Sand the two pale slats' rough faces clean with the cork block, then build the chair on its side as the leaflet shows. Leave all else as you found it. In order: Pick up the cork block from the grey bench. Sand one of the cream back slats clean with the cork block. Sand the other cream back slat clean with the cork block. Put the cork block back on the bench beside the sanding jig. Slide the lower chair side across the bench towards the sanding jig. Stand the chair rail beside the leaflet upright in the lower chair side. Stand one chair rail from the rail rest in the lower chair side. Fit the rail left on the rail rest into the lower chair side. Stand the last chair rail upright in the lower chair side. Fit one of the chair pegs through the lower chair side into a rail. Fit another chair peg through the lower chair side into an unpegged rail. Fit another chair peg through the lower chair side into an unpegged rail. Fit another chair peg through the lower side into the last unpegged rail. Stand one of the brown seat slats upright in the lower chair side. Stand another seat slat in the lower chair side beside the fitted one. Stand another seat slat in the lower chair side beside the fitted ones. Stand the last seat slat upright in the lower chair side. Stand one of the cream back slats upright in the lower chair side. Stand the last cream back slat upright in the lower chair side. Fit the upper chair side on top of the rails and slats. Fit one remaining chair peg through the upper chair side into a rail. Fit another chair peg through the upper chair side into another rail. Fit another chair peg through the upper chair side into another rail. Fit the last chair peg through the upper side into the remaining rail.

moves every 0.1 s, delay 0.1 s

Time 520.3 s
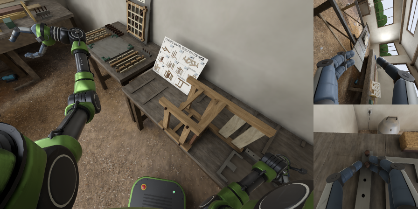C555 R671698270556571458440500420011t500485645i512514646m488513647e555659235 L349586387414526457463409519052t500535645i512466646m488466647e426614328 E508555

Rt500504500i500496500m500495500
Rt500504500i500496500m500495500
Rt500499500m500499500
Rt500499500i500496501
Ri500496500m500500499
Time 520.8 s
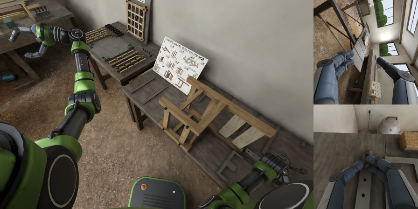C555 R671698270556571458440500420008t500486646i512510646m488512647e555659235 L349586387414526457463409519052t500535645i512466646m488466647e426614328 E508555

Ri500495500
Rt500502499i500499499m500497499
Rt500506498i500497499m500495499
Rt500508497i500496498m500494498
R500499499
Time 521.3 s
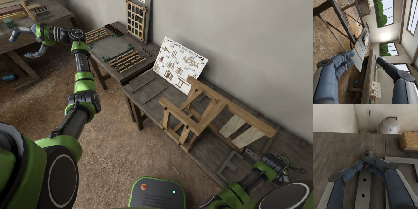C555 R671698270556571458440500420004t500488645i512507646m488511647e555659235 L349586387414526457463409519052t500535645i512466646m488466647e426614328 E508555

Ri500496498m500493498
Rt500505498i500496498
R500500499
Rm500493497
hold
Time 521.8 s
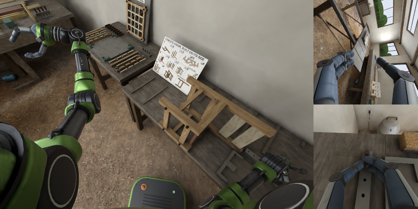C555 R671698270556571458440500420003t500488645i512506646m488511647e555659235 L349586387414526457463409519052t500535645i512466646m488466647e426614328 E508555

hold
hold
R500501499
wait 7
R501498499498500497500
R501496499496500495500
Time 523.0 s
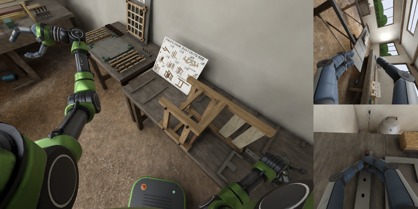C555 R671698270557571458440500420003t500488645i512506646m488510647e555659235 L349586387414526457463409519052t500535645i512466646m488466647e426614328 E508555

R501495498494500493500
R501494498494500493500
R502494497496499494500
R503494496
R503494496i500498499m500493497
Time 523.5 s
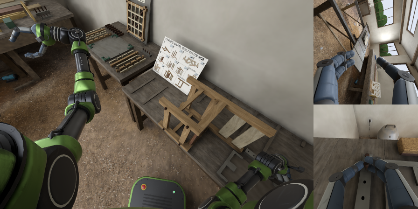C555 R672695270563562453441500420003t500488645i512506646m488510646e554659234 L349586387414526457463409519052t500535645i512466646m488466647e426614328 E508555

R503493497
R502489498
R501486498
R501488498
hold
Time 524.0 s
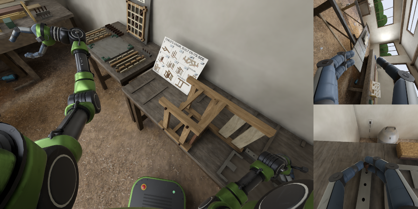C555 R672691269563562454441500419003t500488645i512506646m488510646e554659234 L349586387414526457463409519052t500535645i512466646m488466647e426614328 E508555

hold
hold
hold
R495485510504499506500
R489470522509497513500
R486458533511494517500
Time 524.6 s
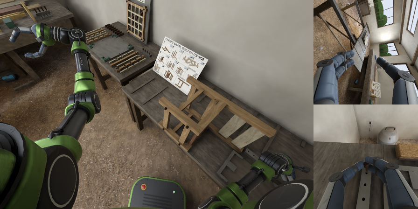C555 R672688271561565455441500419003t500488645i512506646m488510646e555659235 L349586387414526457463409519052t500535645i512466646m488466647e426614328 E508555

R484458539511490519500t500506498i500497499m500493497
R485458545510488519500t500507498i500496499m500492497
R485460549509486519500t500508497i500495498m500491496
R485461552508485518500
R483464553506485518500
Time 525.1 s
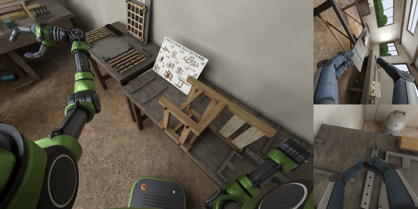C555 R665672289547585474454498411002t500488645i512506646m488510646e568658243 L349586387414526457464409519052t500535645i512466646m488466647e426614328 E508555

R479466554504485517500
R475469554503484517500
R470473554502483516500
R467476553501483515500
R463479552500483515500
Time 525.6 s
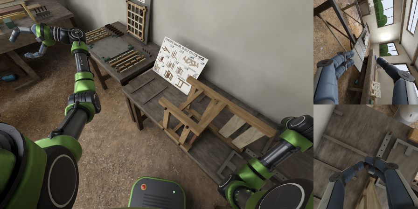C555 R654659312530595487477494403002t500488645i512506646m488510646e581653257 L349586387414526457464409519052t500535645i512466646m488466647e426614328 E508555

R460481550500483514500
R457483549499482514500
R456484548499482514500
R455485548499482514500
R455486548499482513500
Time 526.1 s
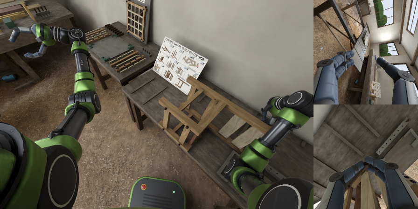C555 R636651334513599491504491401002t500488645i512506646m488510646e586647271 L349586386414526457464409519052t500535645i512466646m488466647e426614328 E508555

R455487548499481513500
R455487548499481514500
R456486549499482514500
R458486549499483515500
R459486551500483515500
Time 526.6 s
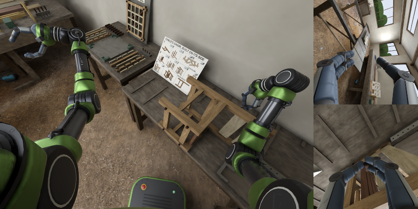C555 R617646355496599490532492406002t500488645i512506646m488510646e588638286 L349586386414526457464409519052t500535645i512466646m488466647e426614328 E508555

R460486551500483516500
R460486551501484517500
R459488550501484518500
R457491546502485519500
R455495543502486519500
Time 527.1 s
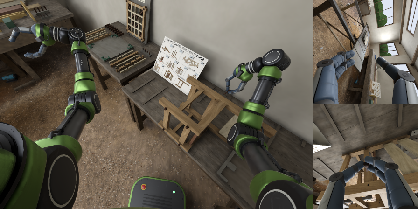C555 R597640378473595485557503418002t500488645i512506646m488510646e589625301 L349586386414526457464409519052t500535645i512466646m488466647e426614327 E508555

R452499539503487520500
R450501535503488520500
R448503527504489519500
R450503519503492516500
R464503510503495511500
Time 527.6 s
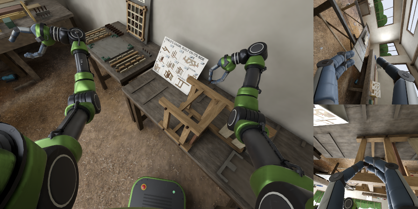C555 R577640392453586481567521429002t500488645i512506646m488510646e585615310 L349586386414526457464409519052t500535645i512466646m488466647e426614327 E508555

Rt500506498i500497499
R495500500t500504499i500498500m500492497
hold
Rt500505498i500498499m500493497
hold
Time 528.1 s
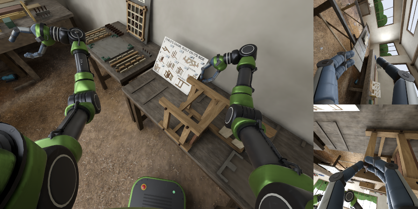C555 R570641394448583481567527431003t500488645i512506646m488509646e584615311 L349586386414526457463409519052t500535645i512466646m488466647e426614327 E508555

R499499499
R497499499501500499500
R495499499502500498500
R494499498503500497500
R494498497
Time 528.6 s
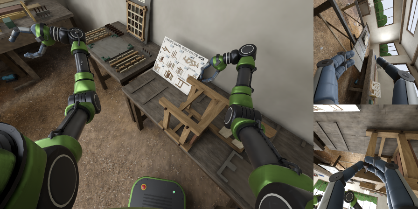C555 R569641394449584482568527431003t500488645i512506646m488510646e583616311 L349586386414526457463409519052t500535645i512466646m488466647e426614327 E508555

R495498496
R496499495
R496500494
R496499494
R496499494
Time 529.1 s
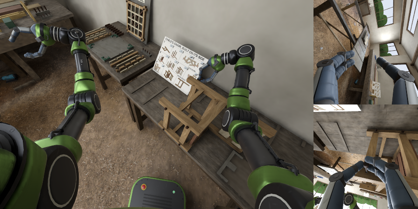C555 R567641393450585484568527432003t500488645i512506646m488510646e581619309 L349586386414526457463409519052t500535645i512466646m488466647e426614327 E508555

R496499495
R496500494
R496499494
R496499494
R496499495
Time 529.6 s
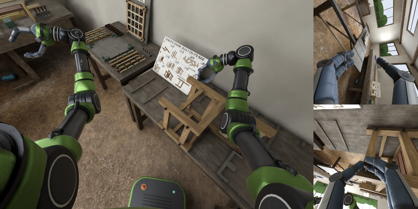C555 R565641391450585484568527432003t500488645i512506646m488509646e580621308 L349586386414526457463409519052t500535645i512466646m488466647e426614327 E508555

hold
hold
hold
hold
Rt500503499i500499500m500497499
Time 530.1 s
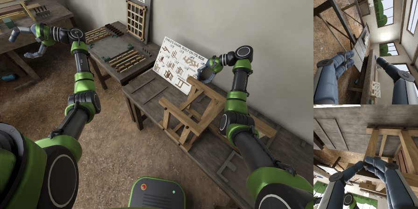C555 R564641390450585484568527432003t500488645i512506646m488509646e580622307 L349586386414526457463409519052t500535645i512466646m488466647e426614327 E508555

Rt500499500i500499500m500499500
Rt500498500i500502500m500501500
Rt500497500i500503500m500503500
Rt500497500i500504500m500504500
Rt500496500i500509500m500506500
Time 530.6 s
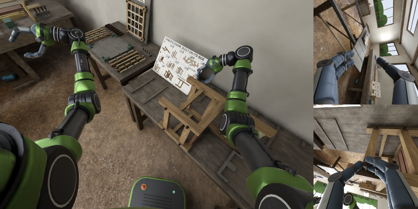C555 R564641390450585484568527432008t500485645i512509646m488511646e580622307 L349586386414526457463409519052t500535645i512466646m488466647e426614327 E508555

Rt500498500
Rt500499500
hold
hold
hold
hold
